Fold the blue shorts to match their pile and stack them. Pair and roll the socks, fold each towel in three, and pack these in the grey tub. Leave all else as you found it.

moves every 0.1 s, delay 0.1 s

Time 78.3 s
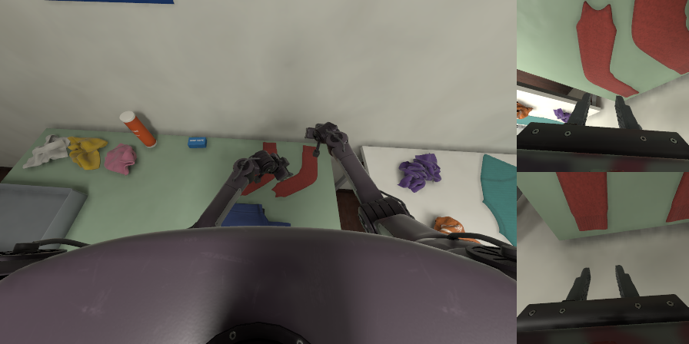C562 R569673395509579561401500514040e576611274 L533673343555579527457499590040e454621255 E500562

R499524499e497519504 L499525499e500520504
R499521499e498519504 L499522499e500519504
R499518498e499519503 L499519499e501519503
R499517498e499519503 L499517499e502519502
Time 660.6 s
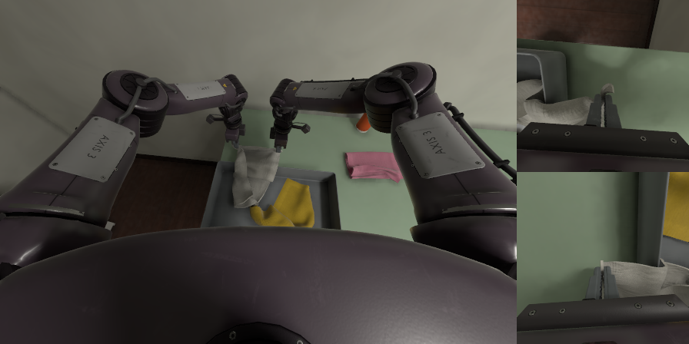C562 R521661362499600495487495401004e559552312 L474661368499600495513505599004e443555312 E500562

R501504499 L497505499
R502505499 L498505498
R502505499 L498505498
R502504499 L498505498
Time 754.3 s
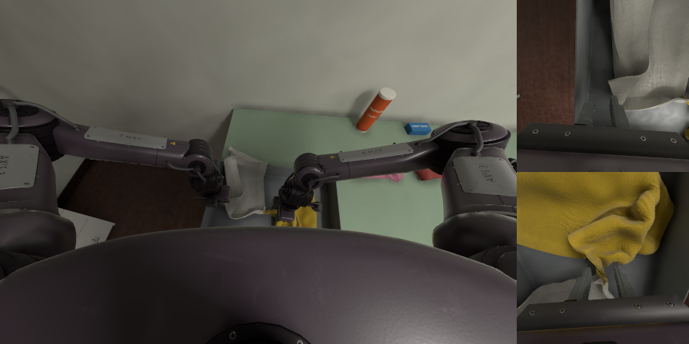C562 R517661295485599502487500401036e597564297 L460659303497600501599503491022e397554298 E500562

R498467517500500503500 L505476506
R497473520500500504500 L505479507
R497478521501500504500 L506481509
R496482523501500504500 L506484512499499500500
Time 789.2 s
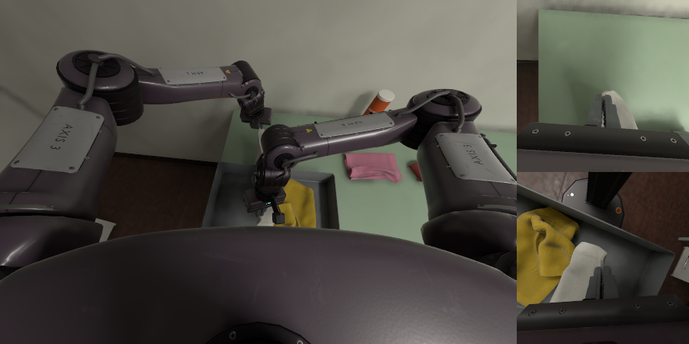C562 R496644287486597481407481468003e576560308 L499642378515593534597492479003e433548312 E500562

R481516507504500498500e473504506 L480517497498501497500
R481516506504500498500 L480517496498501497500
R482517506503500498500 L481517496498501497500
R482517506503499498500 L481517497498501497500
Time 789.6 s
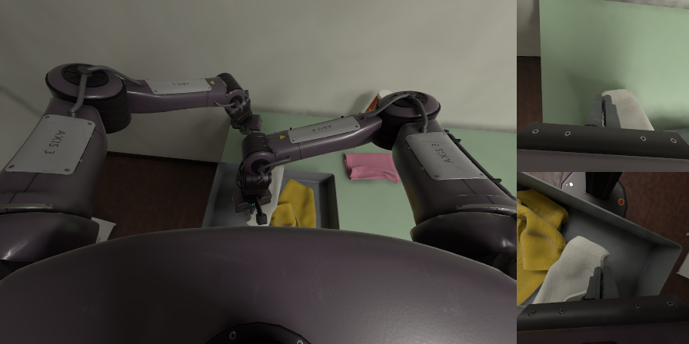C562 R488652290490598485407485467003e565563310 L490650377520593531596487477003e426552311 E500562

R481517507503499498500 L481518497498501497500
R481517507503500498500 L481517497499501497500
R481517506503500499500 L481517496499501497500
R481516506503500499500 L482517496498501496500
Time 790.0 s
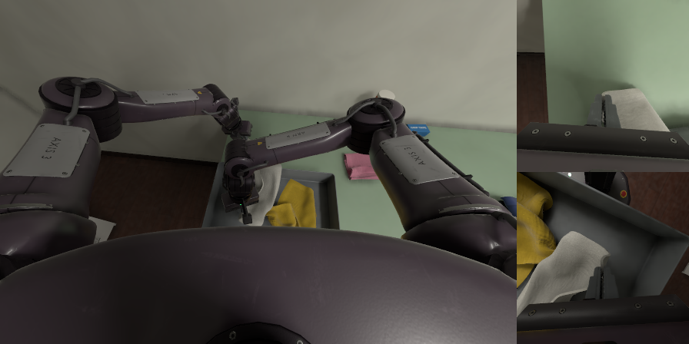C562 R480660293493599489407489466003e553567310 L482658376524593528595482476003e420556309 E500562

R482516506503500498500 L482517496498501496500
R482517506503500498500 L482517496498502496500
R482517506503500499500 L483516496498501497500
R486513505503500499500e479503495 L487512497498501498500
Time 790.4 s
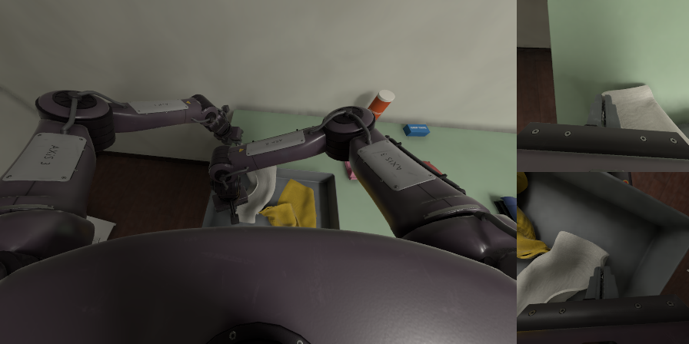C562 R472668296495600493406493465003e543571308 L474666375530592524594476475003e415561307 E500562

R491508503 L491509497499501498500
R497503501
hold
R501499499
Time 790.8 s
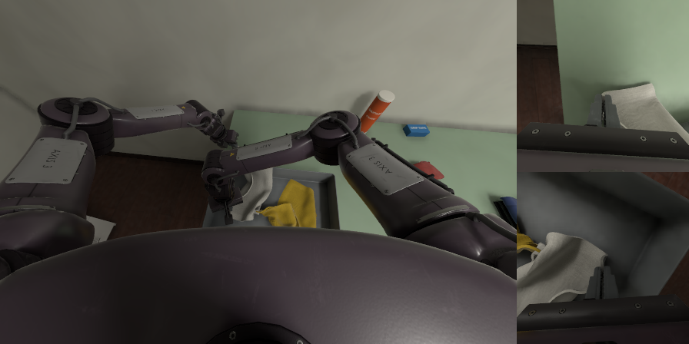C562 R469670297496600495406494465003e539571307 L471669375532592523593474475003e414562306 E500562

L501499499
hold
hold
hold
R502500499
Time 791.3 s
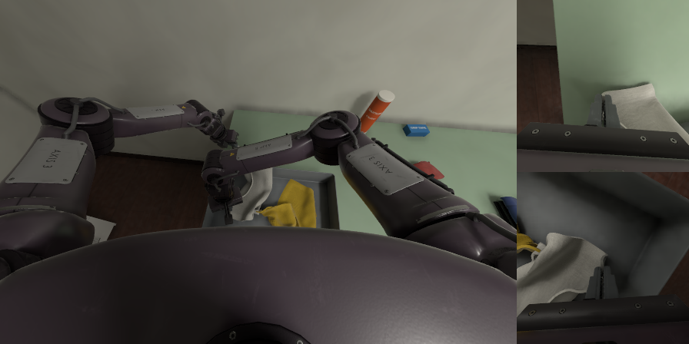C562 R469670297496600495406494465003e539571307 L471669375532592523593474475003e414562306 E500562

hold
hold
R501499499
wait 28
R498500497 L499500501500501498500
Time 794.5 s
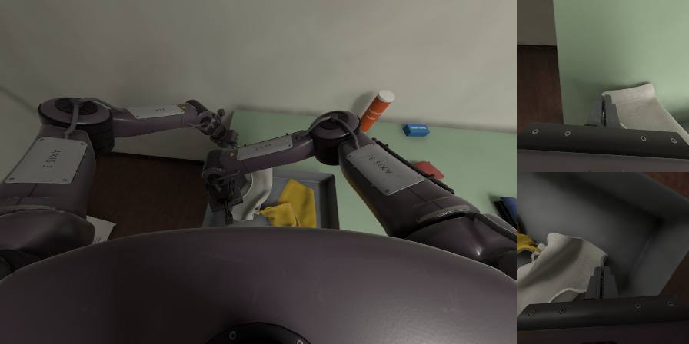C562 R469671297496600495406494465003e539571307 L471669375532592523593474475003e414562306 E500562

R496502494501500500500 L497501504501501495500
R493504492e492509495 L494503506502502493500
R491505490501500499500e492514493 L493504507503503492500
R491505490e491512493 L492505507503502492500
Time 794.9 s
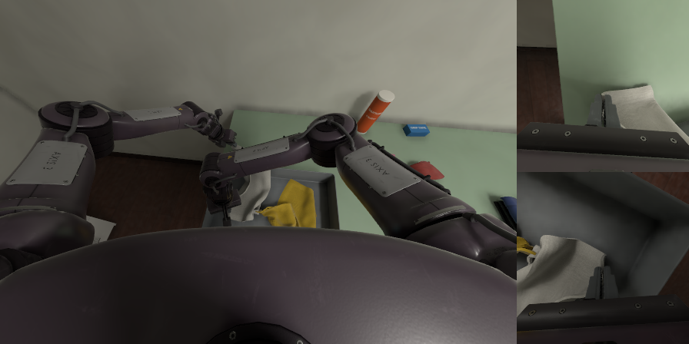C562 R466672295496600495406495465003e536575305 L469670377540589524590467472003e412565304 E500562

R492505491502500500500 L493506506503502493500
R493505492 L494506506503502494500
R493506491502500501500e493509493 L494507506504502494500
R492506492502500501500e495512492 L494508505504502494500
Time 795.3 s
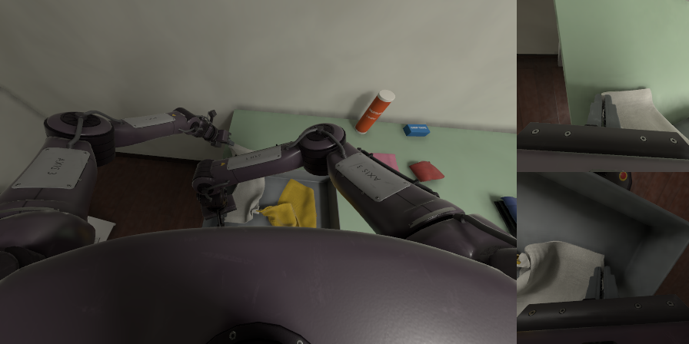C562 R463674292496600498406496465003e533578302 L466673381550583526585459467003e412570303 E500562

R493506492502500501500e494512492 L494508504503502495500
R495505494502500501500e496510494 L495506503502502497500
R497504496e498508495 L497504501502501498500
L499502500
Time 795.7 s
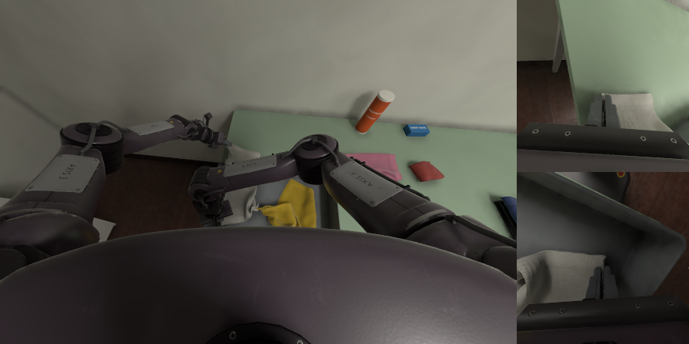C562 R460677289495600501406496465003e531583300 L463677383556578527581455463003e414575302 E500562

hold
hold
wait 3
R500499498500500500527 L500499499501500500529
hold
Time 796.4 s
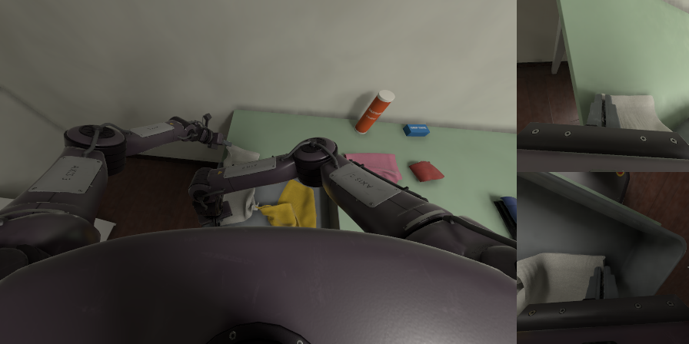C562 R459677289495600501406496465003e531583299 L463678383556578528581455463003e414575302 E500562

hold
R501500499 L501499499
hold
hold
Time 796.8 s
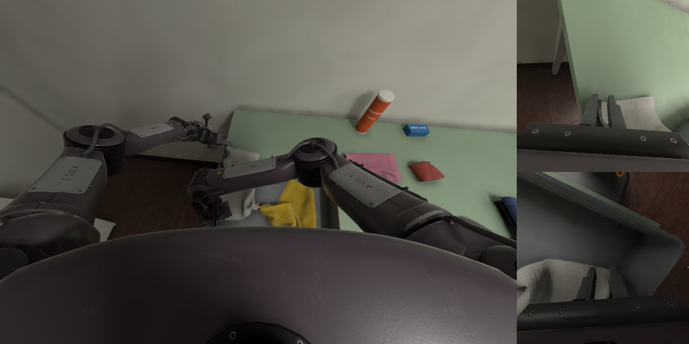C562 R459677289495600501406496465030e531583299 L463678383556578528581455463029e414575302 E500562

hold
hold
hold
hold
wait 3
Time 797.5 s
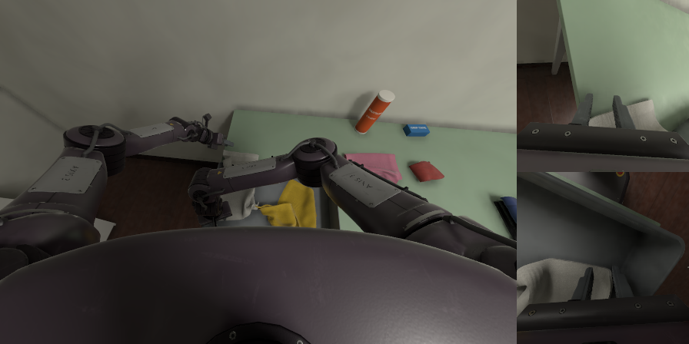C562 R459677289495600501406496465030e531583299 L463678383556578528581455463032e414575302 E500562

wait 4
R500495499 L496495499
R499491499501500501500 L490491498
R498486500501500502500 L485487498
R497483501500500503500 L483485496
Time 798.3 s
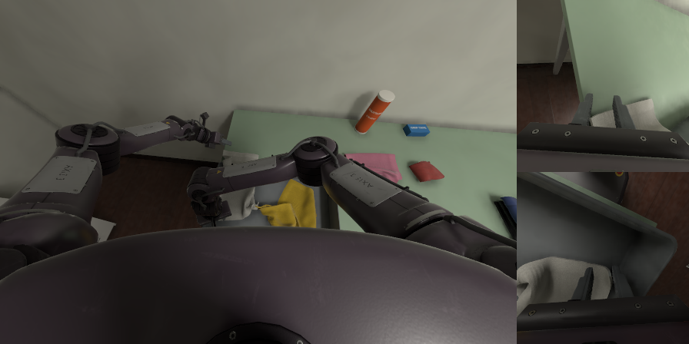C562 R458674289494600501406495465030e532582300 L459675383556578529581455463032e410573301 E500562

R498481501 L484482496
R500480500500500502500 L488482495499500501500
R502480500501499502500 L490480495
R503480501501499502500 L491479495499500502500
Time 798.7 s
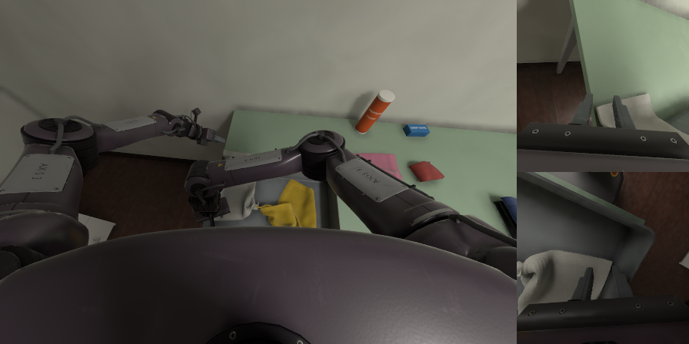C562 R458666290490600502407491464030e535579303 L453667382555578528582455463032e403566299 E500562

R504479501 L492479494499499503500
R505479501500499501500 L494478493499499504500
R506479501501498502500e508488507 L494477493499498505500
R507478500501497502500e508482509 L494475493499498505500
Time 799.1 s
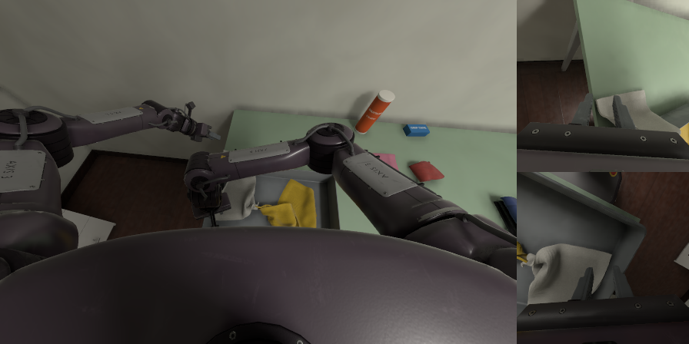C562 R460657291488599502408489463030e538575305 L449658379550582528585460466032e397558296 E500562

R509477501500497501500e507477510 L495475491499498506500
R510478501500497501500e508475510 L497476491498497506500
R509483501e507477508 L499480493498497505500e499484500
R506488500500499500500e504483505 L500485495499499504500
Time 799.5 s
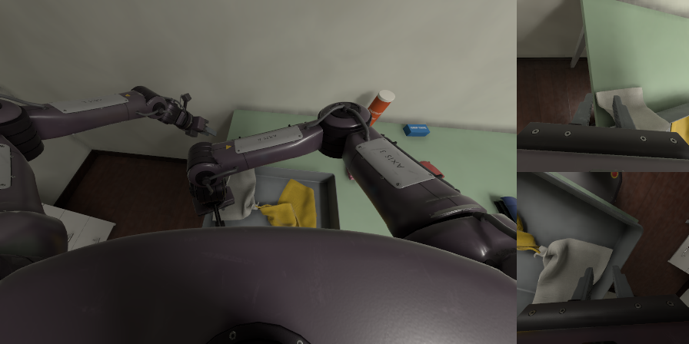C562 R463648291486599502410488459030e542565309 L447648376542586528589466470032e393550294 E500562

R504494500500499500500 L501492497
R502498499 L501498498500500501500
hold
L501499499
